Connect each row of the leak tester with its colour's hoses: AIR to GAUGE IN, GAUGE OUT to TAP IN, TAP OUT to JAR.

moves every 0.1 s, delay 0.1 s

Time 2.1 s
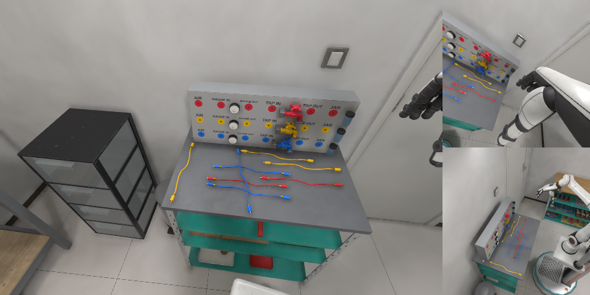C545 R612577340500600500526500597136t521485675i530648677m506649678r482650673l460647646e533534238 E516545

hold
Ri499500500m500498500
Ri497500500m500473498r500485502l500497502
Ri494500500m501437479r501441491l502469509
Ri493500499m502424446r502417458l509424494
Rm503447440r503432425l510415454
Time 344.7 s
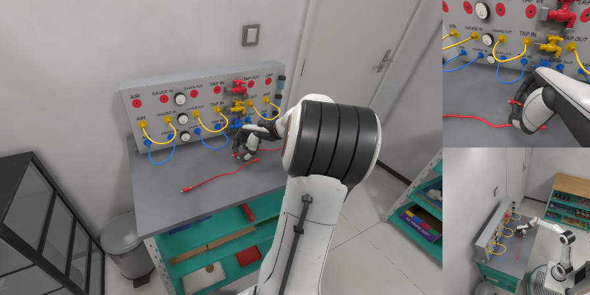C539 R513637411449585485475502597000t525550654i526578656m509564589r486560580l469559573e531539298 E477538

R494447493495522502500
R485445492495519501500
R477445491495516499500
R471445491495512495500
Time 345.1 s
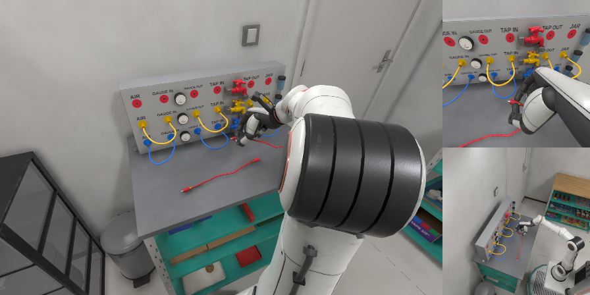C539 R510614409443582495506510599000t524550654i526578656m509564589r486560580l469559573e524535279 E477538

R466444491496509492500
R465445491497509489500
R466446491499511488500
R468449491502513489500
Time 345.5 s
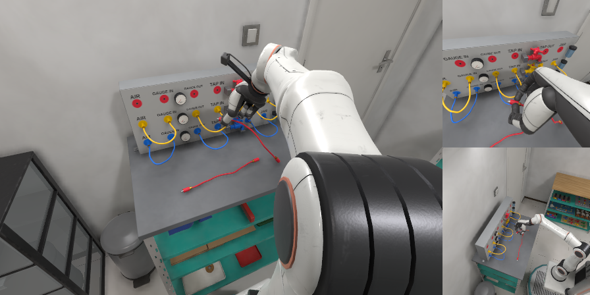C539 R496591406454589500523512596000t525550654i526578656m509564589r486560580l469559573e523535267 E477538

R470455491504515491500
R471466491505517494500
R471478490505518496500
R467492489505519499500
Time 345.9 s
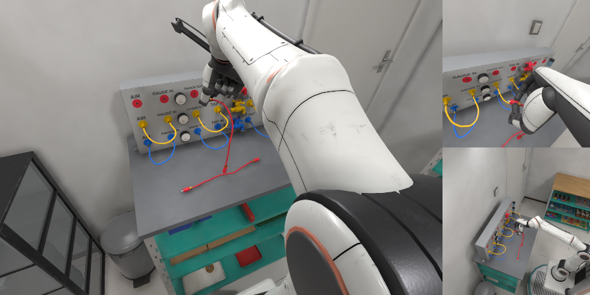C539 R484574403466593515547502588000t525550654i526578656m509564589r486560580l469559573e525535264 E477538

R463503489505520500500
R457509488504522500500
R452511487504524499500
R454511488506523496500
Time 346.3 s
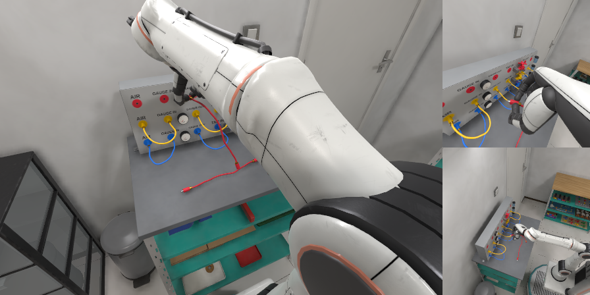C539 R468574398475591533573496569000t524550654i526578656m509564589r486560580l469559573e524535270 E477538

R459512489507522493500
R472515495509519489500
R482518505510515485500
R488520520511509481500
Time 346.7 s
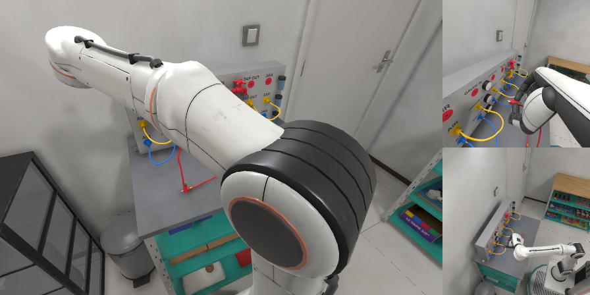C539 R455579395499587550588477541000t525550654i526578656m509564589r486560580l469559573e508537283 E477538

R490521533510504478500
R490522542509501479500
R489521545508499481500
R490518542506497483500
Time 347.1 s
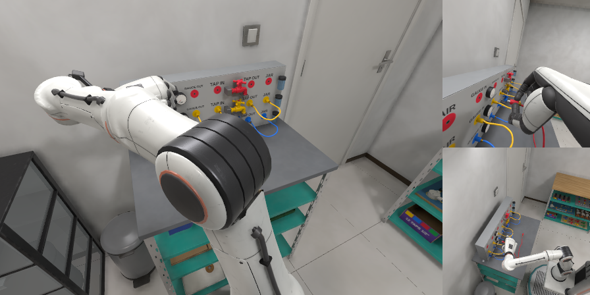C539 R451586411526574562579446531000t525550654i526578656m509564589r486560580l469559573e491545296 E477538

R493514534505497486500
R496510524504497490500
R498507516503498494500
R499504509502499496500
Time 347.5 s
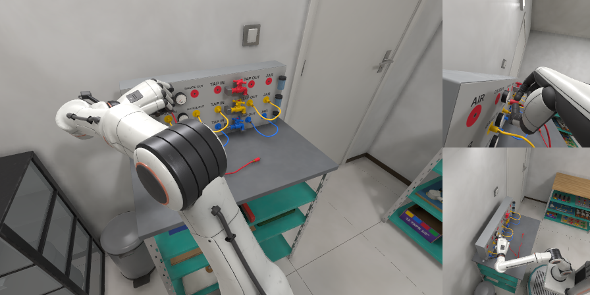C539 R448591424537564568566431529000t525550654i526578656m509564589r486560580l469559573e484551304 E477538

Rt501510496i502491496r500501499
Rt501506498i501494498m500500499l500501499
hold
Ri501494497
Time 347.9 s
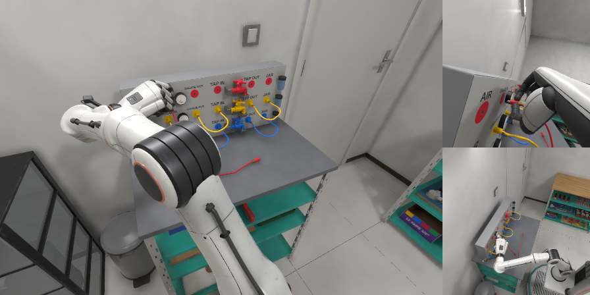C539 R448592426538562569565429528000t525550655i526578657m509564588r486561579l469560572e483551304 E477538

hold
hold
hold
R502499500
R503499500
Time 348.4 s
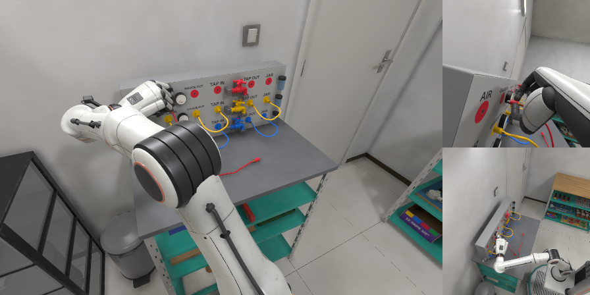C539 R448592426538562569565429529000t525550655i526578657m509564588r486561579l469560572e483551304 E477538

R503499500
hold
hold
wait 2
R500498504501502500500t500508496i501493496m500500501r499500501l501499501
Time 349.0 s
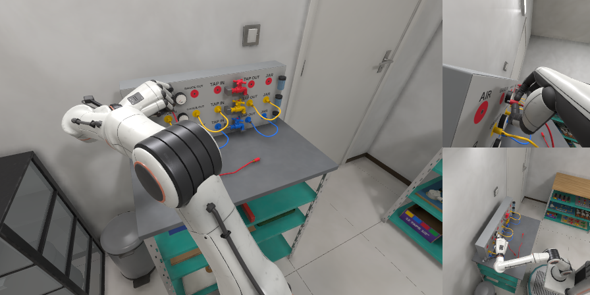C539 R448592426538562569565429529000t525550655i526578657m509564588r486561579l469560572e484551304 E477538

R498497508501504500500t501512494i502489493m500499502
R497499509t501513494i502488493
R498499506t502515494i503487493
R500498504t502518492i503484491m500501499r500500499
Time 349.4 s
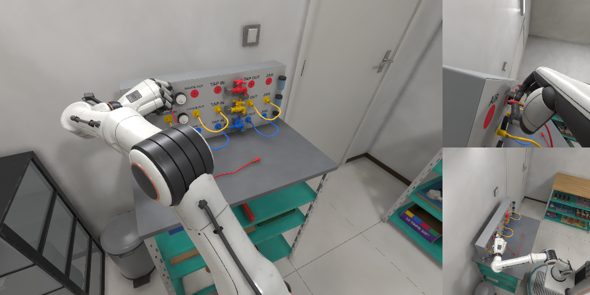C539 R447591429540562567566429526000t525550655i526578656m509563590r485561580l469559573e480555308 E477538

R500498503501500500500t501513494i502488494r500501499l500500499
R500499503
R500500502502501501500t503516492i499485491
R500500501502502501500t504518491i503483490l501500500
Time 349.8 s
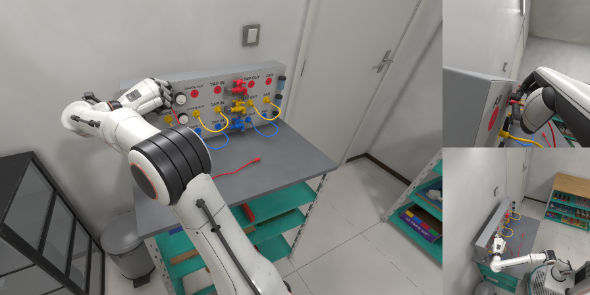C539 R447591431541561568566429524000t523551655i526578657m509564589r485562579l468559572e479556309 E477538

R499501501502502501500t505521489i504481488
R499500501502502501500t505523487i504478486
R500500502502501501500t506525486i504476484
Rt506527485i505475483
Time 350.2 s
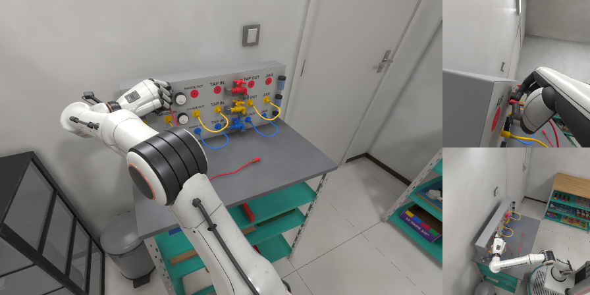C539 R446592431541560569568429520000t523551654i526578657m509564589r486562579l469559572e478558310 E477538

hold
hold
hold
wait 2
R500498502
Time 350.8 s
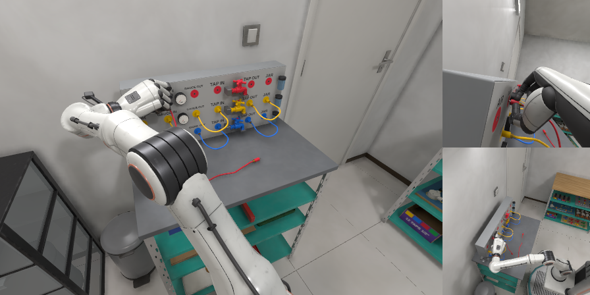C539 R446592431541559569568429520000t523551654i526578657m509564589r486562579l469559572e478558310 E477538

R500498503499499499500
R499498504
R498498505500500500500
R497498507501501501500
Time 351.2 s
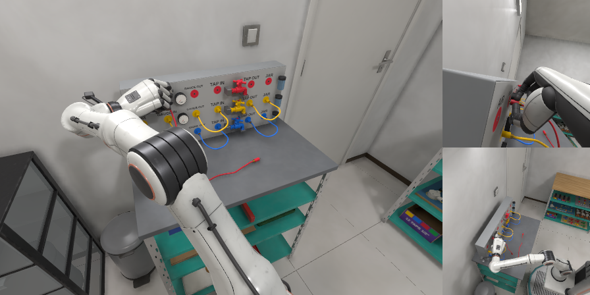C539 R446592432541560569567429521000t523552654i526578657m509564589r486562579l469559572e477558311 E477538

R497499508502502501500
R498500508
R499499508498497499500
R500498507496495498500
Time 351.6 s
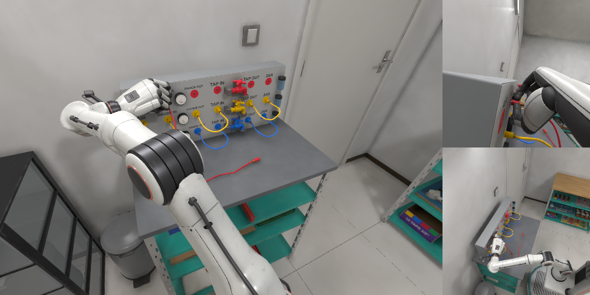C539 R445591433542559569568430519000t520552654i526578657m509564589r486562579l469559572e477559312 E477538

R500498505
hold
hold
hold
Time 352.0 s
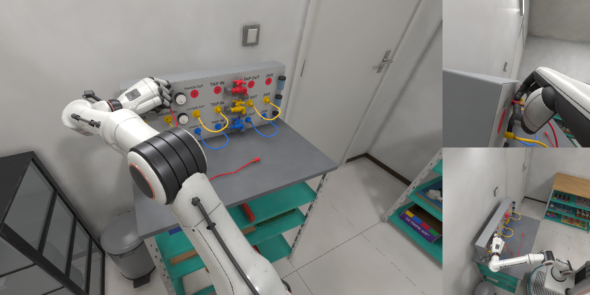C539 R445591434540561568567429524000t520552654i526578657m509564589r486562579l469559572e477558311 E477538

R501498501499499499500t504516492i503484490
R503498499498499499500t501503499i501497499
R503499498t500499500i500501500
Rt500499500i500502500
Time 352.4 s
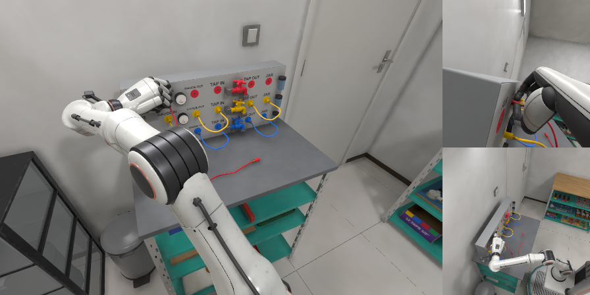C539 R445591433540561568566429525000t521551654i526578657m509564589r486562579l469559572e479557310 E477538

Rt500499500i500502500
Rt500498500i500503500
Rt499497500i499503500
Rt499497500
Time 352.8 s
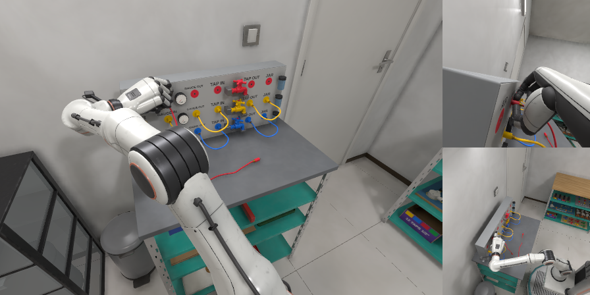C539 R446591433540562568566429525004t521548654i526582657m509564589r486562579l469559572e479557310 E477538

hold
R501498499t501500500i500502500m500499504r500499502l500499502
R499495494t503502500m500499508r500497508l501497507
R497489488m500499508r500498505l501498505
R494480480t503502500m499500509r500496506l502497505
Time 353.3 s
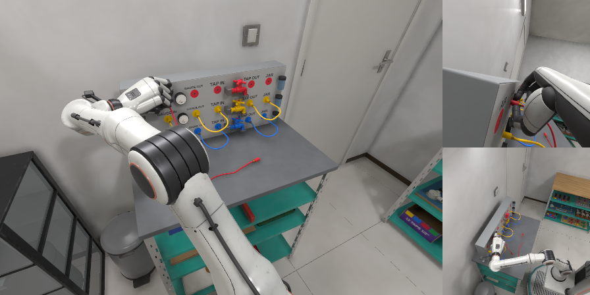C539 R445590431540562568566429525005t522547654i525585657m509563595r486559585l469557577e479556309 E477538

R493473474499500500500t502498500i500503499m499500504r500497505l501498504
R494469471496496497500t501495500i499505499m500500503r500498505l501498504
R497470473492492494500m500500503
R501477480487486491500r500500503l501500502
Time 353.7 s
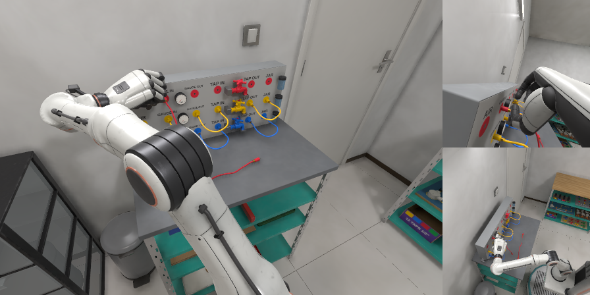C539 R442579420539563567562428531009t524545654i525589656m509563601r486556590l470554582e484550300 E477538

R505487487483481488500m500500503r500501502
R509496490481478487500m500499502r500501502l500501502
R511499490481476488500m500499502
R513501490482475488500r500500501l500501501
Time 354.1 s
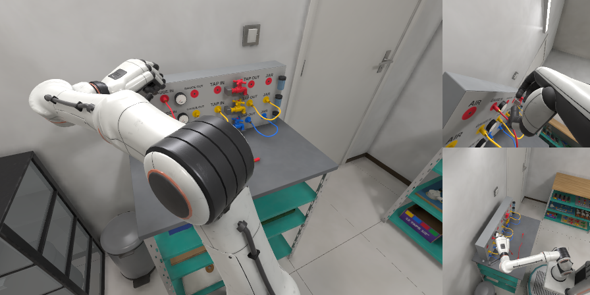C539 R443575414534572560535431563012t524543654i525590656m509562605r486557593l470555584e500540289 E477538

R514502489483475488500
R515505487483474487500
R516508487484474487500
R516512486485474487500
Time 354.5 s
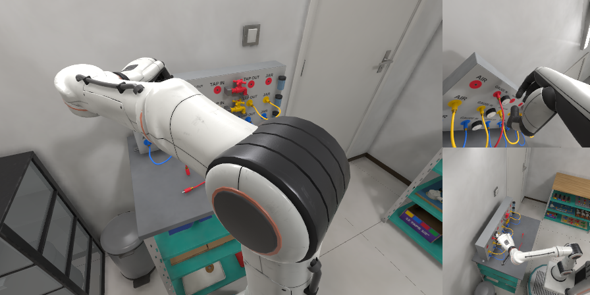C539 R448577409528580552495447585011t524543654i525590656m509562605r486557594l469555584e517535277 E477538

R515516485486473487500
R515518484489474488500
R515519484490475489500
R514520483492477489500
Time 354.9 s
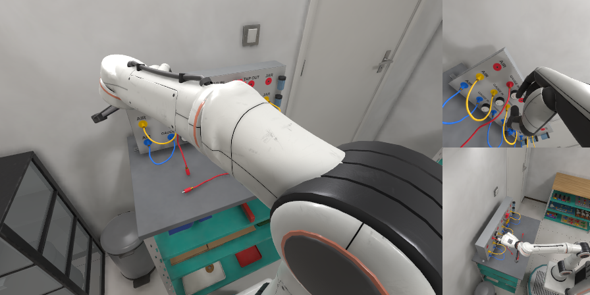C539 R454585402526584548453468582011t524543654i525590656m509562605r486557594l469555584e527535267 E477538

R512521483493478490500
R511523482494479490500
R511524483495480491500
R510526485496481491500
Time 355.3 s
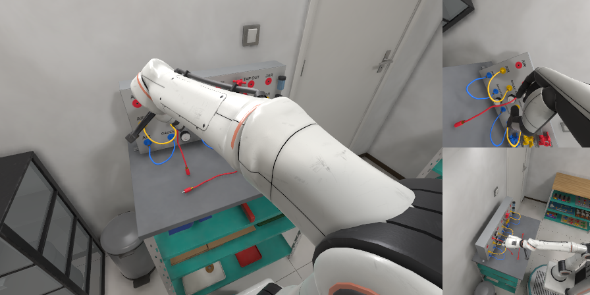C539 R459594395524584549425485564011t524543654i525590656m509562605r486557594l469555584e531536259 E477538

R509528487497481491500
R507529490497482492500
R507530492498482492500
R507531493499483493500
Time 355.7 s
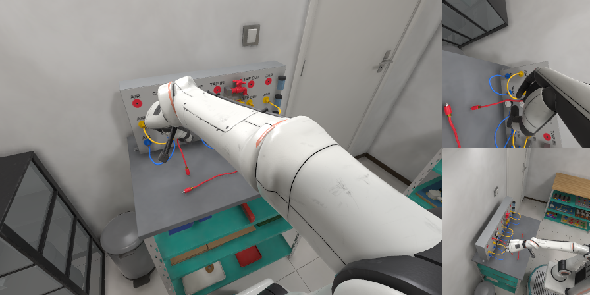C539 R462606390521582553409497541011t524543654i525590656m509562605r486557594l469555584e531537257 E477538

R507531493500483493500
R507531493501483493500
R507531492503483493500
R507529491504484494500
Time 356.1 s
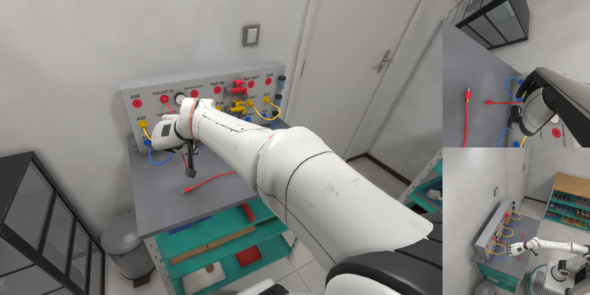C539 R465619387516579560402508516011t524543654i525590656m509562605r486557594l469555584e529537256 E477538

R508526491505486495500
R507522494504488496500
R506519497504491496500
R504513501503494497500
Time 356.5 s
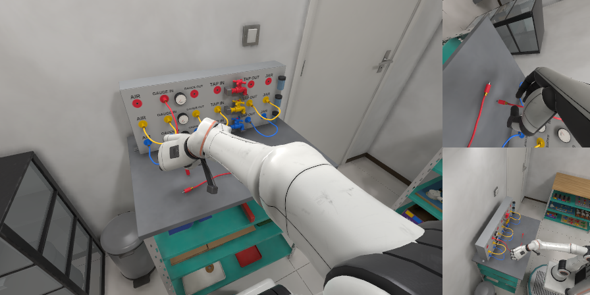C539 R467629384509573568401514498011t524543654i525590656m509562605r486557594l469555584e529537256 E477538

R503509503501496498500
R501505504500498499500
hold
hold
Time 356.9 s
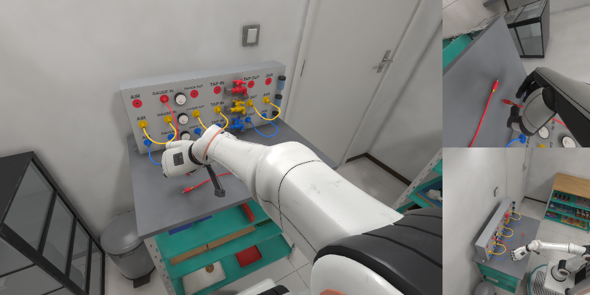C539 R468633386508571570402517493011t524543654i525590656m509562605r486557594l469555584e528536258 E477538

hold
hold
hold
R501500500
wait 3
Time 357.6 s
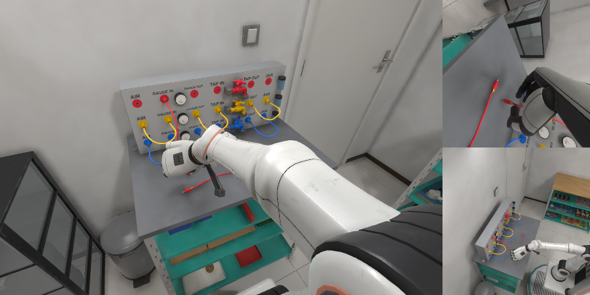C539 R468633386508571570402517493011t524543654i525590656m509562605r486557594l469555584e528536258 E477538

hold
hold
R499500500
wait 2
R501499500
hold
R500501501
R498508504500499500500
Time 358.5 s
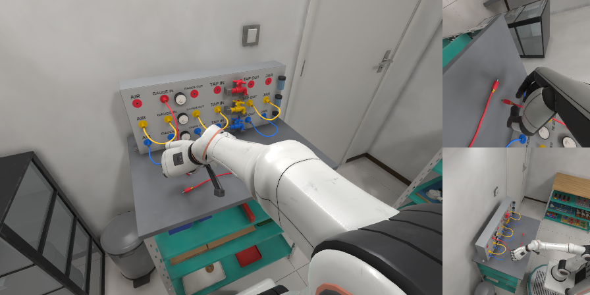C539 R468633386508571570402517493011t524543654i525590656m509562605r486557594l469555584e527536258 E477538

R496515507499498499500
R496517508499498499500
R496516508499498499500
R498512509
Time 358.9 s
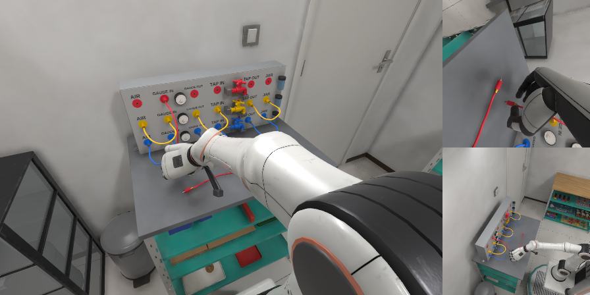C539 R466640389507572569402519490011t524543654i525590656m509562605r486557594l469555584e525535266 E477538

R499508509
R500503508
R500501506
R500500504
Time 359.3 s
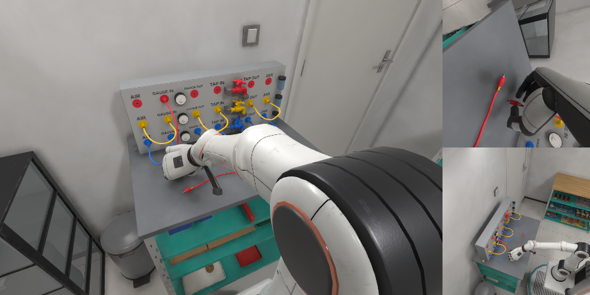C539 R465643393507572569402519490011t524543654i525590656m509562605r486557594l469555584e523535271 E477538

R500500502
hold
hold
Rt500504500i500496500
Rt500505500i500495500
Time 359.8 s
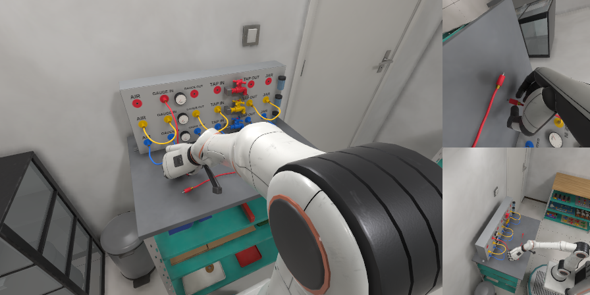C539 R465643393507572569402519490011t524543654i525590656m509562605r486557594l469555584e523535272 E477538

Ri501495500
Rt500503500i501495500
Ri501495500
Rt500502500i500495500
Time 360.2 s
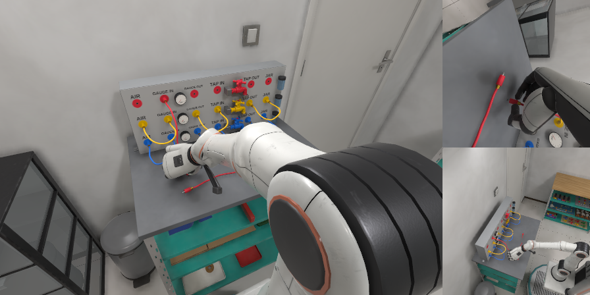C539 R465643393507572569402519490003t524549654i526584657m509562605r486557594l469555584e523535272 E477538

Rt500503500i500495500
R501500500t500500499i500499499
Rt501505497i501495496m500500497r500501497l501501498
Rt501510495i502490494m500499495r500500496l501501496
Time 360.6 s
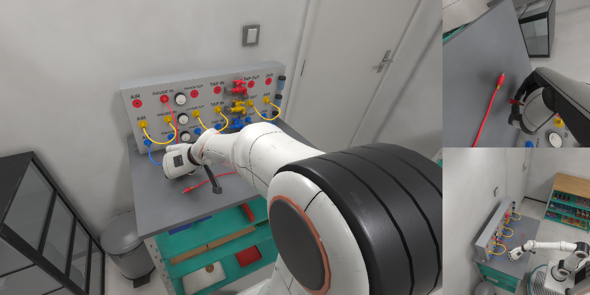C539 R465643393507572569402519490001t524549654i526581657m509562605r486557594l470555584e523535272 E477538

Rt501512495i502488494r500500496
Rm500500495r500500496l501501496
Rt502512495i502488494m500500495r500500496l501501497
Rm500500496r500501496l501501497
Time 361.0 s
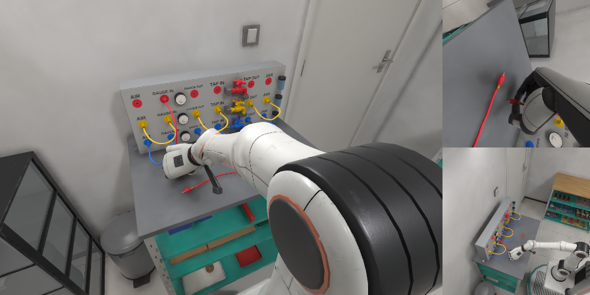C539 R465643393507572569402519490000t524551653i526580656m509561598r486557588l470557579e523535272 E477538

Rm500500496r500501496l500501497
R501496498500501501500m500500496r500501496l500501497
R502485494499503503500m500500496r500501496l500501497
R503472489496505505500m500501497r499501497l500501497
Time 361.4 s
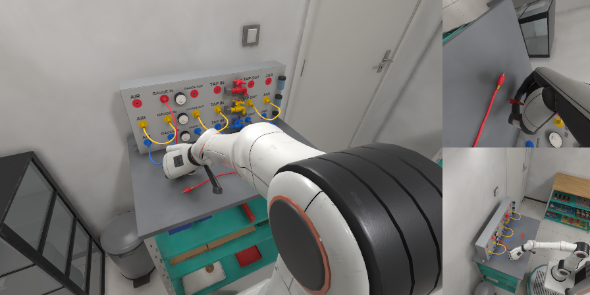C539 R466642393507573568402518491000t524551653i526579656m509561593r486558583l470558575e523535269 E477538

R500462485492508507500
R494457485488509509500m500502498r499502498
R485453491482508509500
R480454497478507507500
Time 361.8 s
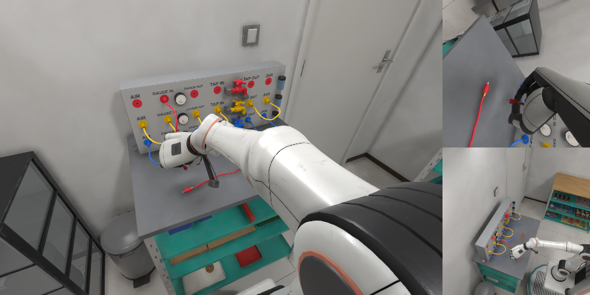C539 R463626386504582558400505500000t524551653i526579656m509563590r486560580l469559573e526536262 E477538

R482458498476507506500
R485460493475507506500
R490462482477507508500
R493464473478508510500
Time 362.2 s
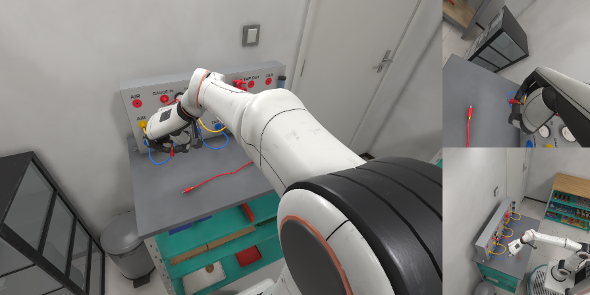C539 R455608382500596526400497509000t524551653i526579656m509563589r485560580l469559573e523535269 E477538

R492465470478508511500
R490468473478507511500
R488472479478507511500
R486477483478509511500
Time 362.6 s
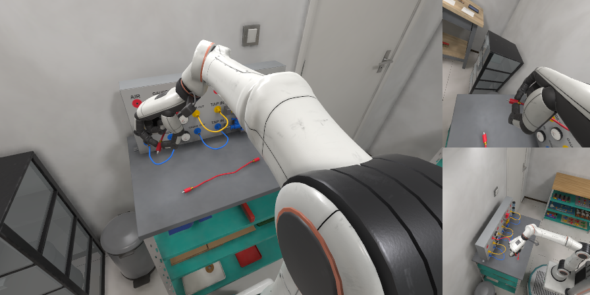C539 R451594368486599496404487523000t524551653i526579656m509563589r485560580l469559573e523535269 E477538

R483484486480511510500
R481489489483514509500
R480494495489517507500
R480497501494518505500
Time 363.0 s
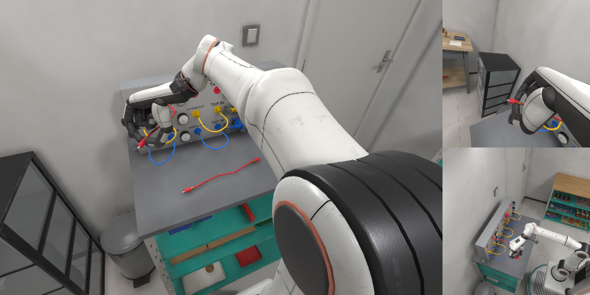C539 R442588362470592474412483545000t524551653i526579656m509563589r485560580l469559573e524535268 E477538

R482497505497516503500
R485498506499513502500
R489499505501510501500
R493499503501507501500
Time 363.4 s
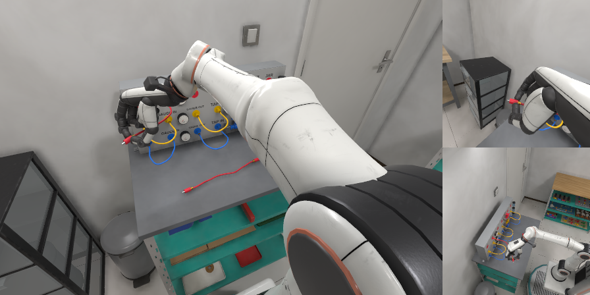C539 R434587364461589477425483564000t524551653i526579656m509563589r485560580l469559573e525535265 E477538

R498499502501504501500
hold
hold
hold
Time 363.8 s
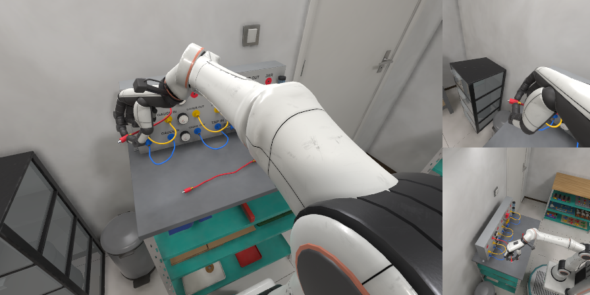C539 R433587365459589480428482567000t524551653i526579656m509563589r485560580l469559573e526535264 E477538

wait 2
R502500501 B500501500
R503500502 B499503500
R503499502 B499504500
R502499500500500499500
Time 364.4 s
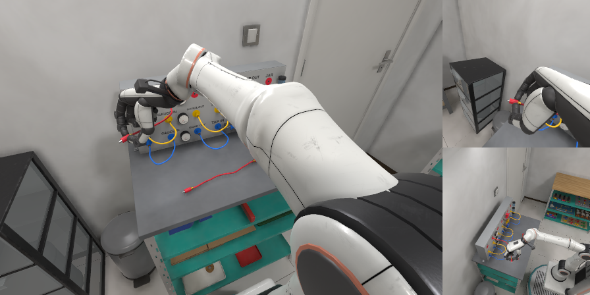C539 R434587366459589480428482567000t524551653i526579656m509563589r485560580l469559573e525535264 E477538

hold
hold
R498490501500504500500
R495482501500509500500
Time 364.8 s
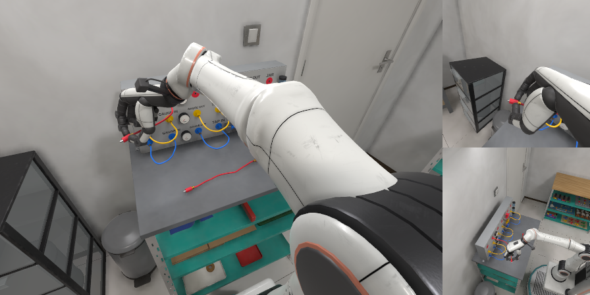C539 R434587366460589480428483568000t524551653i526579656m509563589r485560580l469559573e526535263 E477538

R493480502500515499500
R492485504500518499500
R491490507500519500500
R492494510500520501500
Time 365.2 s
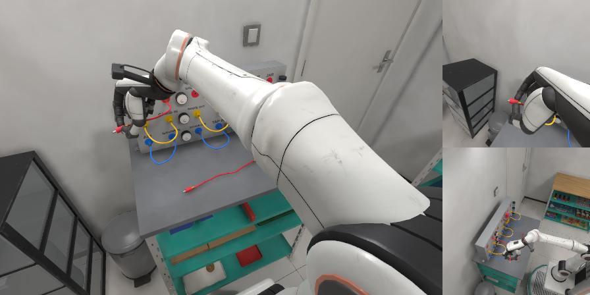C539 R430580368457590489445485582000t524551653i526579656m509563589r485560580l469559573e529536260 E477538

R494499511501519500500
R494502513501518499500
R493505515501518499500
R493507516501518499500
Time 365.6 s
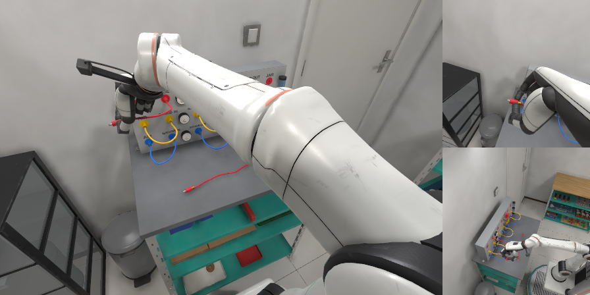C539 R427579374456590500470485594000t524551653i526579656m509563589r485560580l469559573e531536261 E477538

R492508518501518499500
R491508520501519500500
R490508522500521500500
R490507524500523500500
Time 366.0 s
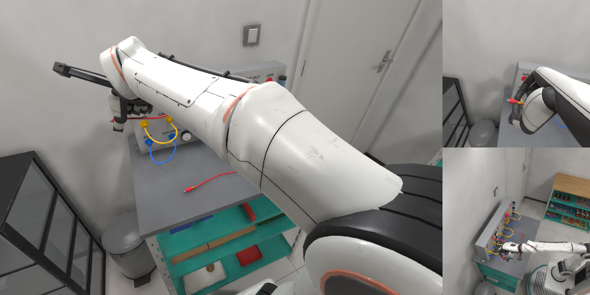C539 R423583382458590512497485599000t524551653i526579656m509563589r485560580l469559573e526535268 E477538

R492506526501525501500
R494506526501526501500
R496506524501527500500
R499506521501527500500
